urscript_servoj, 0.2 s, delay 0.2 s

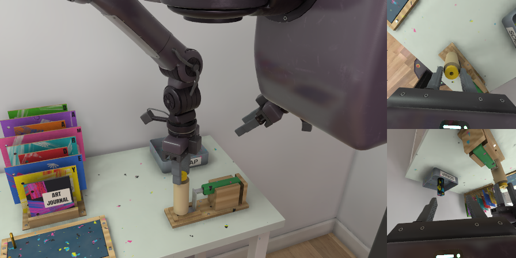R joints 71 61 -124 116 6 -24 -107, 448 -129 1010, 56 45 -70, -63 78 0, 64. L joints 88 15 -133 94 -47 -5 -155, 409 82 939, 0 0 -100, 61 -79 0, 38. Torso joints 944. Base. Camera -221 408 1458, 76 -43 -48, -48 -88 3
servoj([1.2424, 1.0683, -2.1630, 2.0276, 0.1043, -0.4228, -1.8751]) # right
rq_move(107) # right
servoj([1.5304, 0.2590, -2.3129, 1.6334, -0.8180, -0.0828, -2.6966]) # left
rq_move(167) # left
set_torso([0.944])
set_base([0.000, 0.000, 0.0000])

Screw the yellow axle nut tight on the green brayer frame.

servoj([1.4336, 0.3325, -2.1685, 1.6150, -0.9300, -0.1562, -2.1184]) # left
set_base([0.000, 0.000, 0.0002])
